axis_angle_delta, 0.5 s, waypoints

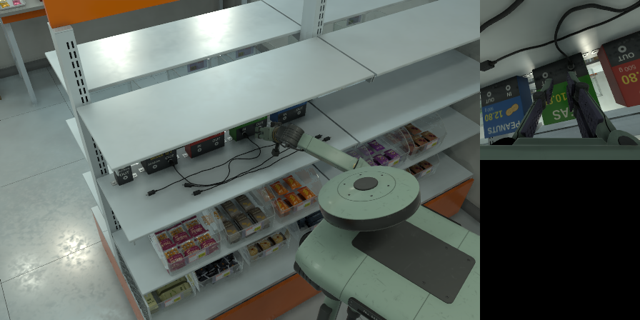R 742 -357 89, 79 -30 -54, 50 82 27, 24. Base. Camera -132 809 1251, 48 -57 -67, -76 -65 1

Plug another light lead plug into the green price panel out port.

position: -2.7 -4.1 -2.5; rotation: 0.20 -0.06 -0.98 21.0
